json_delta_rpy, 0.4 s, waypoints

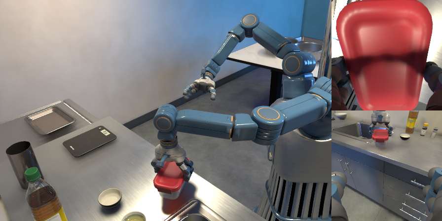R 499 -64 162, 29 92 -27, 95 -31 0, 110, tips 0 -67 116, 15 66 117, -15 66 117. L 599 381 86, 0 -1 -100, 96 -27 0, 92, tips 0 57 116, 15 -57 117, -15 -57 117. Camera 477 1164 751, 14 -87 -47, -99 -10 -10

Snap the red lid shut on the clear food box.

{"right": {"position": {"x": -0.2, "y": -0.4, "z": -0.1}, "thumb": {"thumb_x": 0.0, "thumb_y": 0.1, "thumb_z": 0.1}, "index": {"index_x": 0.0, "index_y": -0.1, "index_z": 0.1}, "middle": {"middle_x": 0.1, "middle_y": -0.2, "middle_z": 0.0}}, "left": {"position": {"x": 10.4, "y": -16.7, "z": 15.8}, "rotation": {"roll": 0.0, "pitch": 0.0, "yaw": 15.6}, "grip": 0.67, "thumb": {"thumb_x": 0.0, "thumb_y": -18.5, "thumb_z": 0.7}, "index": {"index_x": -0.2, "index_y": 16.9, "index_z": 0.7}, "middle": {"middle_x": -0.2, "middle_y": 15.4, "middle_z": 0.9}}}
